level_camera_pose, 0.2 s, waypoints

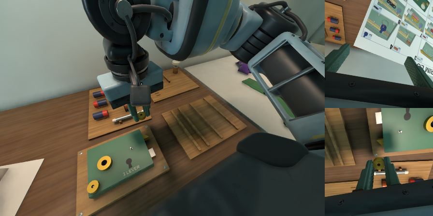R -56 221 181, 0 100 1, -83 1 -56, 21. L -376 21 -3, -19 91 37, -89 0 -45, 110. Base. Head -27 48. Camera 338, 0 74 67, 100 0 0
R486555295500600501417501444021 L406505249481591537411500455110 B500500500 E500500

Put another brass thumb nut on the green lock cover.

R481559285500600501422501437000
